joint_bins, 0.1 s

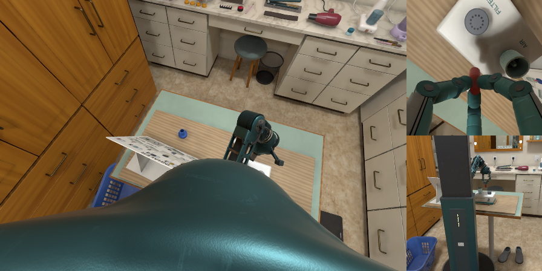R joints 16 8 114 -38 -103 -126, 396 -160 200, 0 0 -100, -8 100 0, 8, tips 0 -12 152, 12 7 152, -10 6 151. Torso joints 813. Base. Head 9 63. Camera 92 9 894, 45 7 -89, 15 -99 0

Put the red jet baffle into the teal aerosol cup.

123 119 145 132 127 116 0 128 128 128 128 128 128 128 128 128 128 128 128 128 128 128
